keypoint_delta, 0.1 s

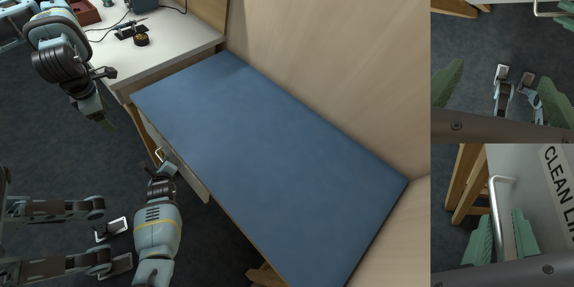R -162 704 344, -15 55 82, 60 -61 52, 24. L -312 501 397, 10 99 9, 44 4 -90, 88. Base. Camera 1426, 5 85 53, 100 -6 0

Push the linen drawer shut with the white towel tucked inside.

R498497491497506497508494505 L500500500 B500500500
